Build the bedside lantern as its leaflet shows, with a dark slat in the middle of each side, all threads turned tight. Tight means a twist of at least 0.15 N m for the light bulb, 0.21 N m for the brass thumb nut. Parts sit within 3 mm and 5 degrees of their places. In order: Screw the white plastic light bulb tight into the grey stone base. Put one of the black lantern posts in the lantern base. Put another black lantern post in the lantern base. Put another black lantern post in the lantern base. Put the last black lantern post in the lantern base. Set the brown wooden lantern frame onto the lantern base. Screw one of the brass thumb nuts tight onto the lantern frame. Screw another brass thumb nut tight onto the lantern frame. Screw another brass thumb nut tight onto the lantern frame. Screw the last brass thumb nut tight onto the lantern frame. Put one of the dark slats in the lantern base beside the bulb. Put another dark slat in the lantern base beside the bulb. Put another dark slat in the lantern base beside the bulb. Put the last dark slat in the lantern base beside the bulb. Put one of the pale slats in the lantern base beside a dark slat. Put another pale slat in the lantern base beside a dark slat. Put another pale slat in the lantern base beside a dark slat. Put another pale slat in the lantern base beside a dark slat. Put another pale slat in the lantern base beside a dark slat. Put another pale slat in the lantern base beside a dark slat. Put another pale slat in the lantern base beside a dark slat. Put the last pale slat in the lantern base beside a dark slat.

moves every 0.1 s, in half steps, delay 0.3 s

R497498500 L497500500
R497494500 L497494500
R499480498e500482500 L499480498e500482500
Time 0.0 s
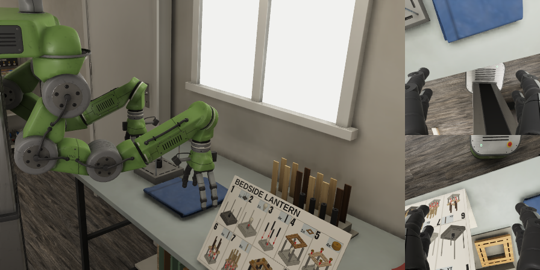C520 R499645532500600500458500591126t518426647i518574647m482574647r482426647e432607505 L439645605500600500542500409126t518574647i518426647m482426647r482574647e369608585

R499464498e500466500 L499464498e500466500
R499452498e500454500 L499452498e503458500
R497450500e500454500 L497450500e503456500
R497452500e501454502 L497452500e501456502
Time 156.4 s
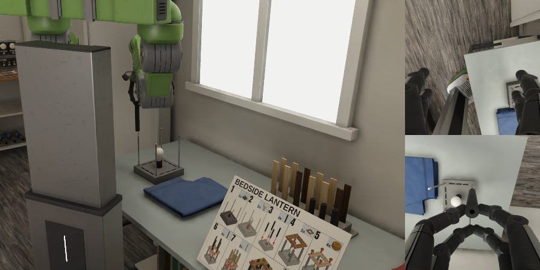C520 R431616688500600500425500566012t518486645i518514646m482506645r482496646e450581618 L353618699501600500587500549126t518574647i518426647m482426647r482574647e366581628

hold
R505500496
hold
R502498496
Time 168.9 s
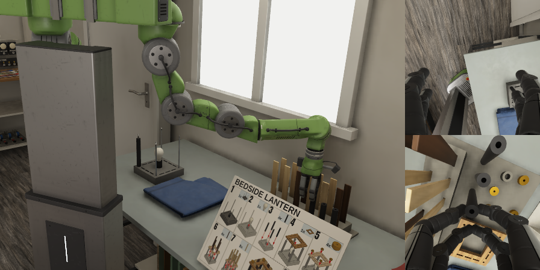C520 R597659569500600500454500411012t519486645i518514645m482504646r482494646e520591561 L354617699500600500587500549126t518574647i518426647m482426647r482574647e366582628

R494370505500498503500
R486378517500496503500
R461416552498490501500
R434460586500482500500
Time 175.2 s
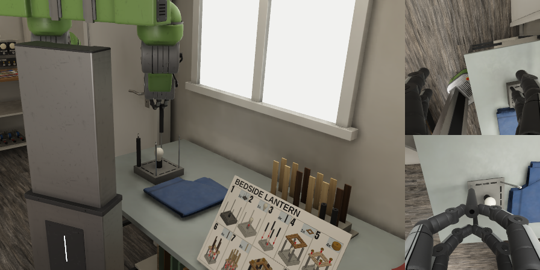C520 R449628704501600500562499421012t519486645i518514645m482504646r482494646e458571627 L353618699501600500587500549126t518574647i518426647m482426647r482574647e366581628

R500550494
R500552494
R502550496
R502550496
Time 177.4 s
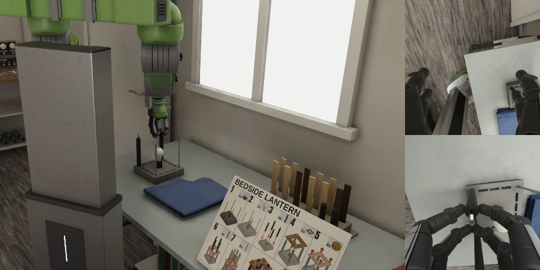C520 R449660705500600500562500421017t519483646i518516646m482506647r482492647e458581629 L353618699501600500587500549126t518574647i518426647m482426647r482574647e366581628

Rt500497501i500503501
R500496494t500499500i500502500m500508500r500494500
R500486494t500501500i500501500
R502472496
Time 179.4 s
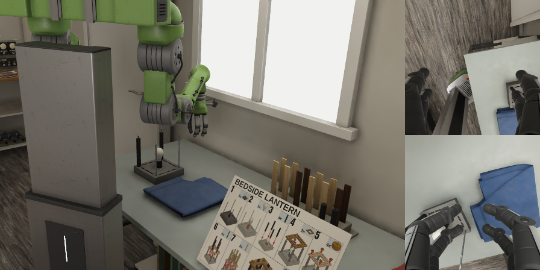C520 R501642664499600501535501406032t519476647i518524647m482524647r482477647e479597590 L353618699501600500587500549126t518574647i518426647m482426647r482574647e366581628

R602502410499524498500
R599504407496524498500
R595502405497524497500
R593502402499526498500
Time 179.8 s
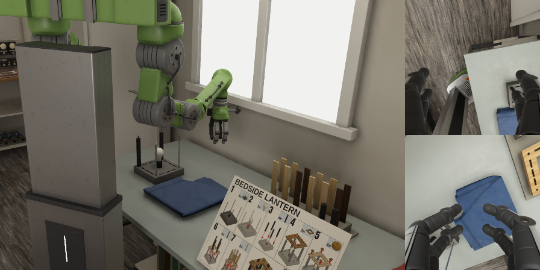C520 R524642645499600501519501402032t519476647i518524647m482524647r482477647e484598580 L353618699501600500587500549126t518574647i518426647m482426647r482574647e366581628

R589502398499526498500
R586502395499524498500
R586502395499524498500
R586502397497524500500
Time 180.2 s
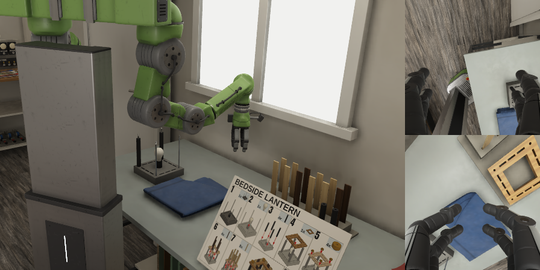C520 R544643625499600501500501400032t519476647i518524647m482524647r482477647e489598574 L353618699501600500587500549126t518574647i518426647m482426647r482574647e366581628

R587502399497522500500
R590502399499520498500
R591502401499520498500
R591500403499520498500
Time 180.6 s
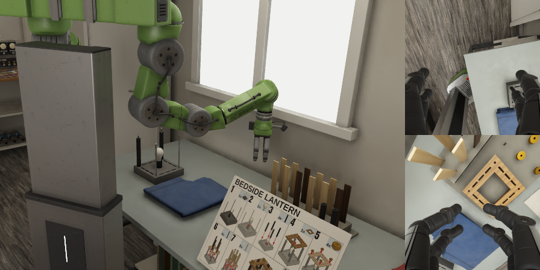C520 R560643606499600501485501401032t519476647i518524647m482524647r482477647e494597570 L353618699501600500587500549126t518574647i518426647m482426647r482574647e366581628

R591500403499518498500
R591500403499518498500
R592502405500518497500
R586508410500518497500
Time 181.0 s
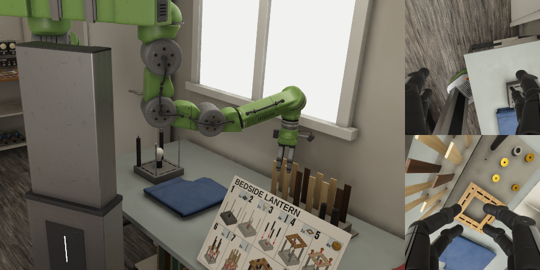C520 R582643582499600500468500405032t519476647i518524647m482524647r482477647e510593564 L353618699501600500587500549126t518574647i518426647m482426647r482574647e366581628

R562530434499514498500
R536552462499508498500
R514556483
R502546496
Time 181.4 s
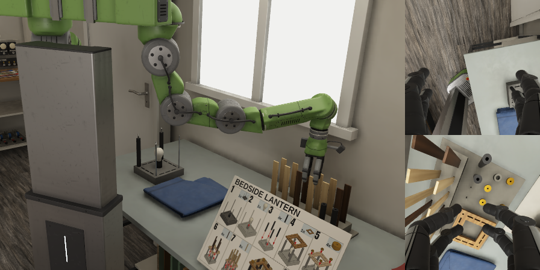C520 R601645562499600501456500410032t519476647i518524647m482524647r482477647e526588558 L354617699501600500587500549126t518574647i518426647m482426647r482574647e366581628

R497526500
hold
R499500498
hold
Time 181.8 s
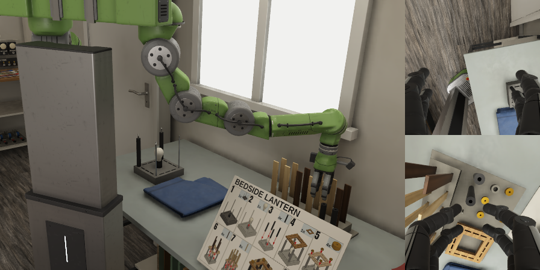C520 R604656559498600500454500411032t519476647i518524647m482524647r482477647e527590557 L354617699500600500587500549126t518574647i518426647m482426647r482574647e366581628

R499502498t500501500i500499500m500499500r500501500
R498518501
R497536503
R497544503i500498500m500499500r500501500
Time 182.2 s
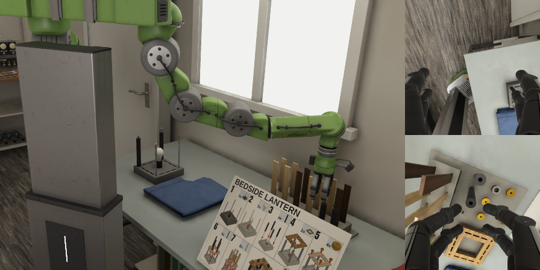C520 R604657559499600500454500411032t519476647i518524647m482524647r482477647e527591557 L354617699500600500587500549126t518574647i518426647m482426647r482574647e366581628

R497540500t500504500i500496500m500497500r500503500
R497522500500500497500t500506500i500494500m500495500r500505500
Rt500506500i500494500m500495500r500505500
Rt500506500i500494500m500495500r500505500
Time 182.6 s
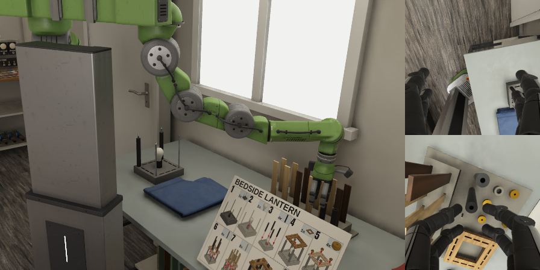C520 R604665560499600500454500411029t519478647i518523647m482522647r482478647e528593557 L354617699500600500587500549126t518574647i518426647m482426647r482574647e366581628

Rt500506500i500494500m500495500r500505500
Rt500501500i500498500m500495500r500505500
Ri500499499m500495500r500505500
Rm500495500r500505500
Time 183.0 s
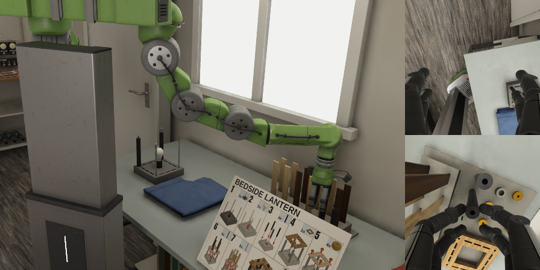C520 R604667560500600500454500411017t519484647i518517647m482518647r482483647e527594557 L354617699500600500587500549126t518574647i518426647m482426647r482574647e366581628

Rm500495500r500505500
Rm500495500r500506500
Rm500495500r500506500
Rt500503499i500497499m500498499r500502499
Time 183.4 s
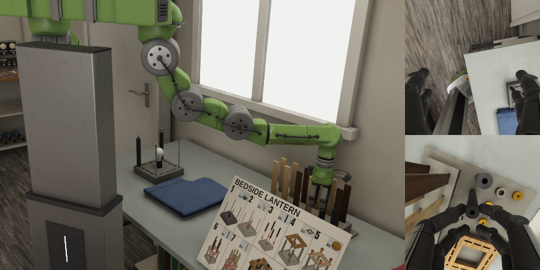C520 R604667560500600500454500411017t519484647i518517647m482512647r482488647e527594557 L354617699500600500587500549126t518574647i518426647m482426647r482574647e366581628

Rt500512495i500484494m500486493r500513493
Rt500521490i500471486m500474484r500525484
R499494498t499526486i500463478m500467477r500533477
R499472498m500469478r500532478
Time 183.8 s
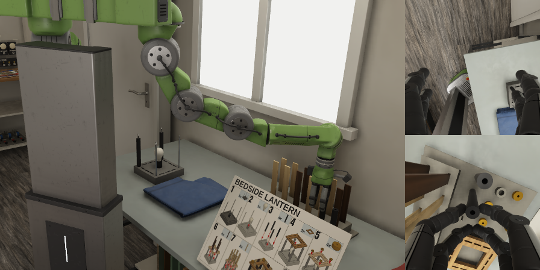C520 R604667560500600500454500411015t519486647i518516647m482507646r482494646e527594557 L354617699500600500587500549126t518574647i518426647m482426647r482574647e366581628

R499446498i500464479m500469479
R496414498t500525487
R496388498
R499372498
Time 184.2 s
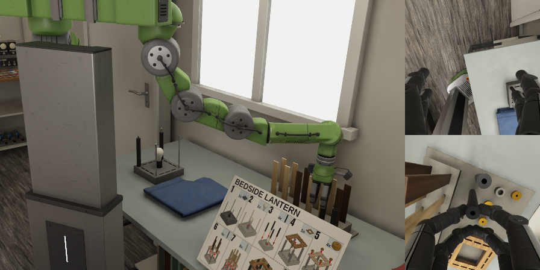C520 R604663560500600500454500411012t518487646i518515646m482505645r482495645e527593557 L354617699500600500587500549126t518574647i518426647m482426647r482574647e366581628

R497370500
R493370504
R483378514
R457416548500502503500
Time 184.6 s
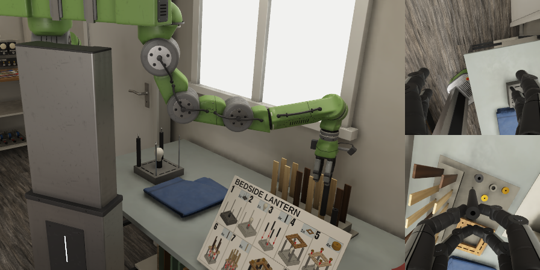C520 R604639560501600500454501411012t518487646i518515646m482505645r482495645e527587557 L354617699500600500587500549126t518574647i518426647m482426647r482574647e366581628

R429458580500504503500
R416484596
R413494601500504503500
R413498601500504503500
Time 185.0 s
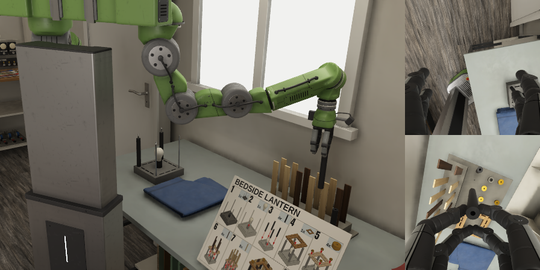C520 R598618567501600500453501412012t518487646i518515646m482505645r482495645e525576559 L354617699500600500587500549126t518574647i518426647m482426647r482574647e366581628

R414498600501504502500
R418498602501504502500
R423500603500504503500
R425500606500504503500
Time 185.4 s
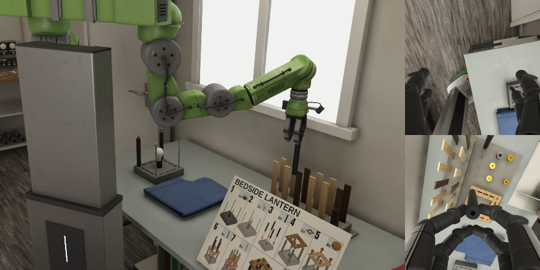C520 R578617592501600500450500413012t518487646i518515646m482505645r482495645e508580569 L353618699500600500587500549126t518574647i518426647m482426647r482574647e366581628

R426498608501506502500e470492536 Le500502503
R424498608501506502500t501525487i499464479
R420496603501504502500i499464479
R415498597501504502500i499464479
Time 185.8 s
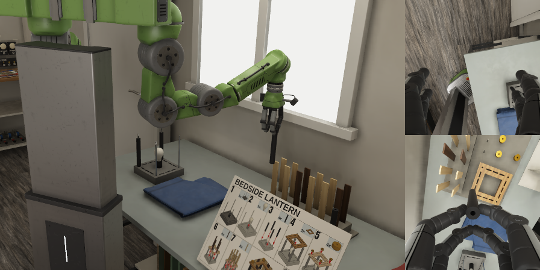C520 R562617615500600500447500415012t518487646i518515646m482505645r482495645e500580576 L353618699500600500587500549126t518574647i518426647m482426647r482574647e366582628

R409496591503504500500i499464479
R404496585503506500500i499464479
R400498577501506502500i499464479
R395496571501504502500i499464479
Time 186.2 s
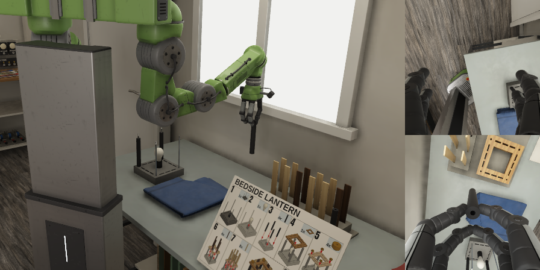C520 R546616635500600500445500417012t519487646i518515646m482505645r482495645e496580583 L353618699500600500587500549126t518574647i518426647m482426647r482574647e366582628

R390496565501504502500i499464479
R386498558501504502500i499464479
R381498552501504502500i499464479
R380496542501506502500
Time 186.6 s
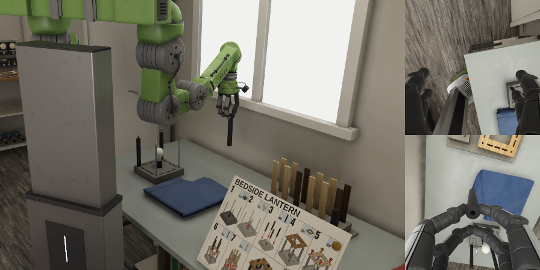C520 R521616654501600500441500419012t519487646i518515646m482505645r482495645e486581591 L353618699500600500587500549126t518574647i518426647m482426647r482574647e366582628

R378496533
R375498523501504502500
R373496511501506502500
R374496497500506503500
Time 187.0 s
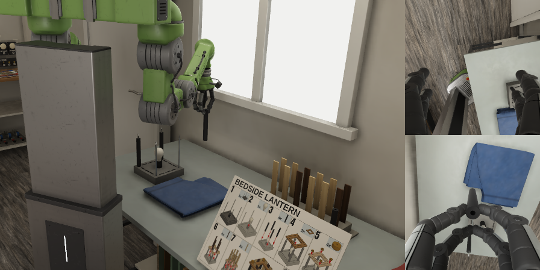C520 R498615663501600500438500421012t519487646i518515646m482505645r482495645e479581594 L353618699500600500587500549126t518574647i518426647m482426647r482574647e366582628

R373496487500504503500
R382498482501504502500
R395498482501504502500
R423504484
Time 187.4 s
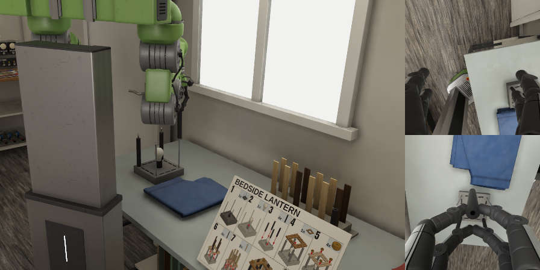C520 R466615665500600500435500424012t519487646i518515646m482505645r482495645e466580593 L353618699501600500587500549126t518574647i518426647m482426647r482574647e366582628

R454508489498502501500
R482506494
hold
hold
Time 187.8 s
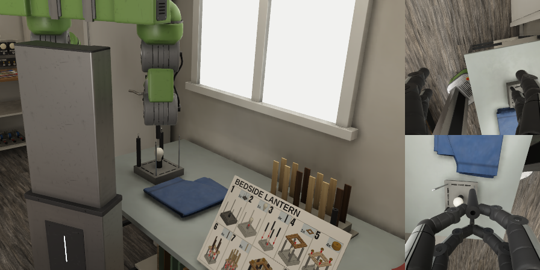C520 R448616663501600500434501425012t519487646i518515646m482505645r482495645e460581591 L353618699501600500587500549126t518574647i518426647m482426647r482574647e366582628

hold
R502500496
R502502496501500502500
R503506497
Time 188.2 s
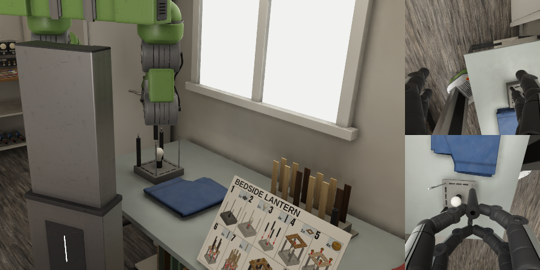C520 R448616663500600500433500425012t519487646i518515646m482505645r482495645e460581592 L353618699501600500587500549126t518574647i518426647m482426647r482574647e366582628

R504508499500500503500
R504508499
R504508499
R503508497
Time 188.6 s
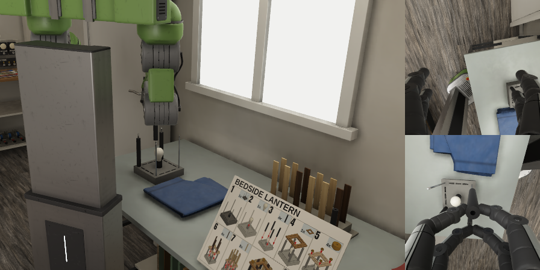C520 R448618663499600500433499425012t519487646i518515646m482505645r482495645e460583592 L353618699501600500587500549126t518574647i518426647m482426647r482574647e366582628

R500508497
R499508496
R502508496
R502506496
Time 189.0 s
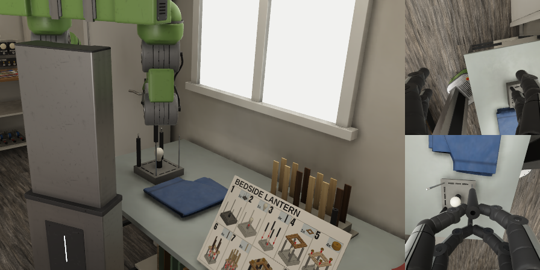C520 R448619663499600500433499425012t519487646i518515646m482505645r482495645e461584592 L353618699501600500587500549126t518574647i518426647m482426647r482574647e366582628

R500504497
hold
hold
R503498497
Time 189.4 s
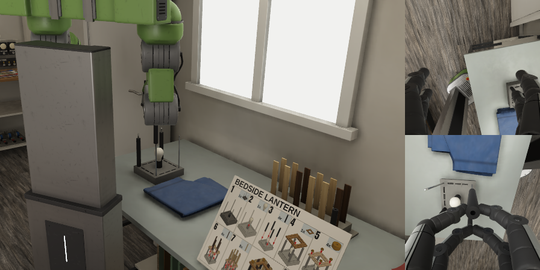C520 R448621663499600500433499425012t519487646i518515646m482505645r482495645e461586591 L353618699501600500587500549126t518574647i518426647m482426647r482574647e366582628

R503502497
R502518496
R502536496
R502550496
R502554499
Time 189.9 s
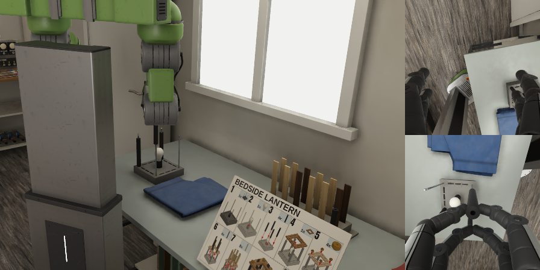C520 R448623663499600500433499425012t519487646i518515646m482505645r482495645e461588591 L353618699501600500587500549126t518574647i518426647m482426647r482574647e366582628

R502552499
R500552497
R500552494
R502550496503500500500
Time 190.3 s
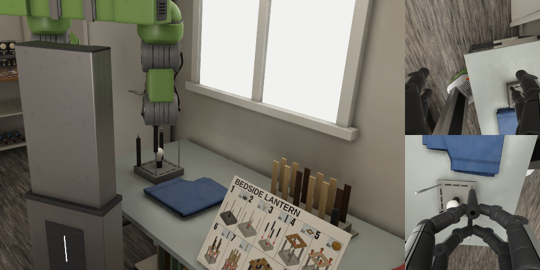C520 R448634663499600500433499425012t519487646i518515646m482505645r482495645e461596591 L353618699501600500587500549126t518574647i518426647m482426647r482574647e366582628

R500550497
R500552497
R502552499
R503552497
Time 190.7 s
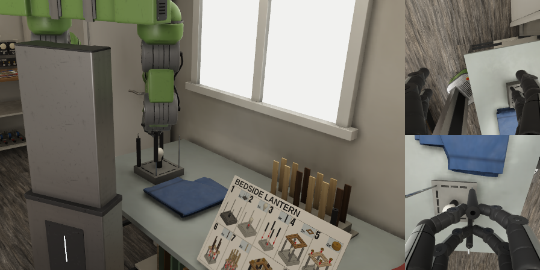C520 R448646663499600501433500425012t519487646i518515646m482505645r482495645e461604589 L353618699501600500587500549126t518574647i518426647m482426647r482574647e366582628

R502542496
R502532496
R502522496
R500514497
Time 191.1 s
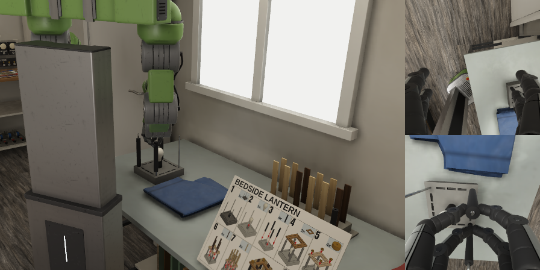C520 R448656663499600501433500425012t519487646i518515646m482505645r482495645e461608588 L353618699501600500587500549126t518574647i518426647m482426647r482574647e366582628

hold
R502500496
Rt499524487i500464478
hold
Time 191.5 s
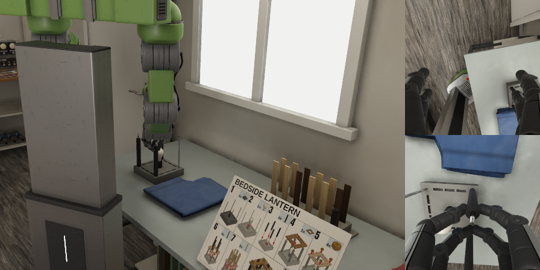C520 R448661663499600501433500425012t519487646i518515646m482505645r482495645e461610587 L353618699501600500587500549126t518574647i518426647m482426647r482574647e366582628

Rt499519491i500471485m500476485r500524485
Rt500507497i500490496m500491496r500509496
Rt501500500i500501500m500501500r500499500
Rt501499500i500501500m500501500r500499500
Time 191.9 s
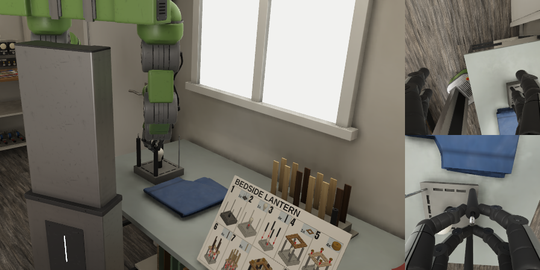C520 R448661663499600501433500425012t518487646i518515646m482505645r482495645e461610587 L353618699501600500587500549126t518574647i518426647m482426647r482574647e366582628

Rt501499500i500501500m500501500r500499500
Rt500498500i500502500m500501500r500498500
Rt500495500i500505500m500507500r500493500
Rt499490500i500509500m500514501r500486501
Rt499493500i500506500r500487501
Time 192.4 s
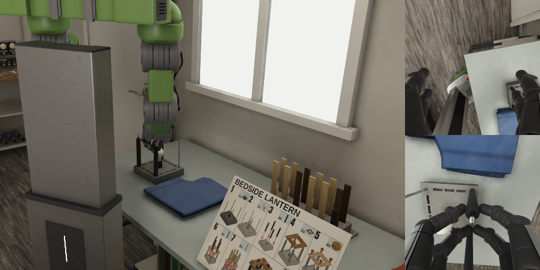C520 R448661663499600501433500425017t519484647i518517647m482507646r482493646e461610587 L353618699501600500587500549126t518574647i518426647m482426647r482574647e366582628

Rt500498500i500502500m500510501r500490501
Rt500501500
R502488499t500499500i500501500m500504500r500496500
R502474499t500499500i500501500
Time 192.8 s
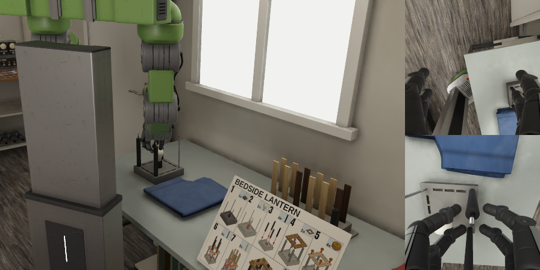C520 R448661663499600501433500425033t518476647i518524647m482521647r482479647e461610587 L353618699501600500587500549126t518574647i518426647m482426647r482574647e366582628

R500458497
R505444496
R527432495500498500500i500499500
R556430492r500501500
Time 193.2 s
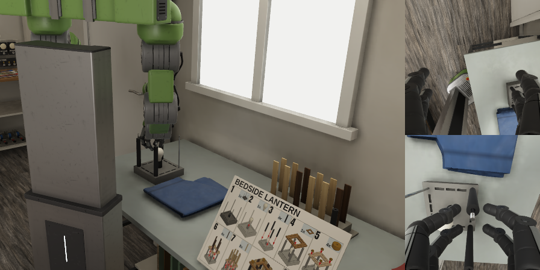C520 R448655663499600501433500425033t519475647i518524647m482524647r482476647e461608587 L353618699501600500587500549126t518574647i518426647m482426647r482574647e366582628

R592454490497496500500
R617484486497496500500
R628500483500496500500
R629502479502494499500
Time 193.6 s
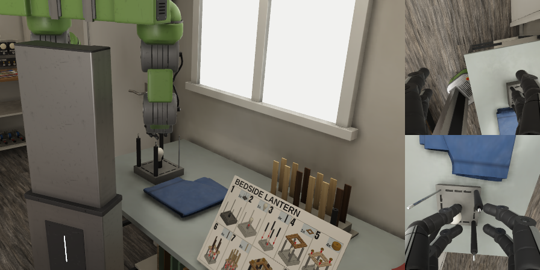C520 R456643662498600502434500425033t519476647i518524647m482524647r482476647e463604588 L353618699501600500587500549126t518574647i518426647m482426647r482574647e366582628

R627500473500494497500
R623500466499496498500
R624500460499496498500
R621502454500494497500
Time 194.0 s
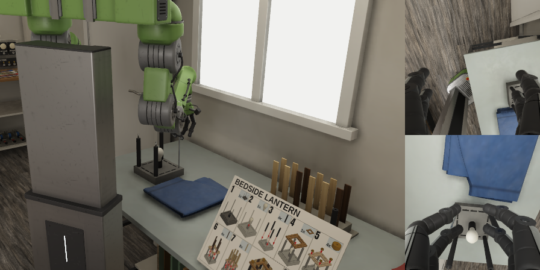C520 R484643659498600501437500422032t519475647i518524647m482524647r482476647e471602585 L353618699501600500587500549126t518574647i518426647m482426647r482574647e366582628

R619502445500494497500
R613500438499496498500
R609500430499496498500
R607500425500494497500
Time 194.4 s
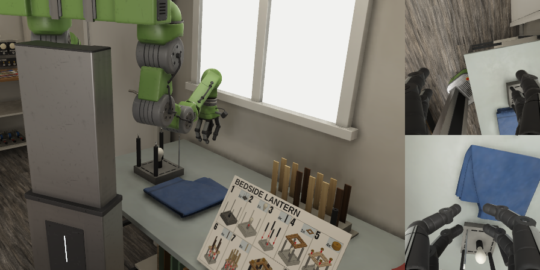C520 R513643648498600501441500419032t519475647i518524647m482524647r482476647e480600581 L353618699501600500587500549126t518574647i518426647m482426647r482574647e366582628

R598502418500494497500
R595500414
R592500411499496498500
R591500409499494498500
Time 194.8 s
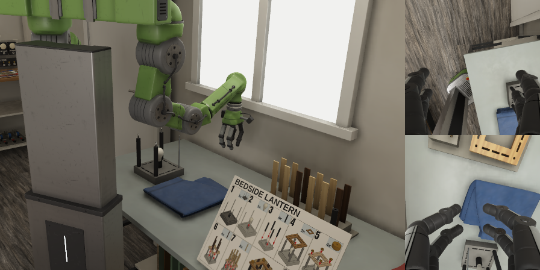C520 R534643634498600501444500417032t519475647i518524647m482524647r482476647e485599578 L353618699501600500587500549126t518574647i518426647m482426647r482574647e366582628

R588500406
R588500403499496498500
R585500403499494498500
R584500402
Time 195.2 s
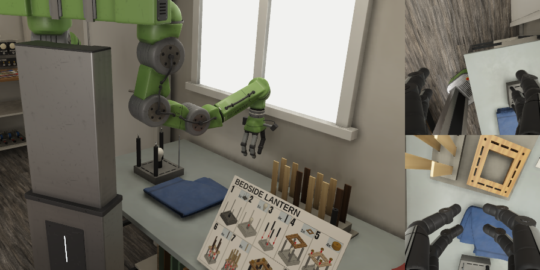C520 R556643612498600501446500416032t519475647i518524647m482524647r482476647e493597572 L353618699501600500587500549126t518574647i518426647m482426647r482574647e366582628

R583500403499496496500
R584500404499496496500
R585500403499496498500
R587498405499496498500
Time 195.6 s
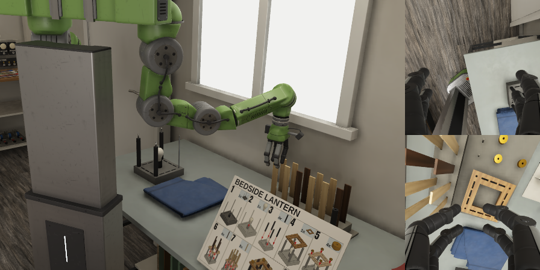C520 R572644594498600501449500414032t519475647i518524647m482524647r482476647e501595568 L353618699501600500587500549126t518574647i518426647m482426647r482574647e366582628

R587498405
R585500406500498497500
R584502407500496497500
R579508414
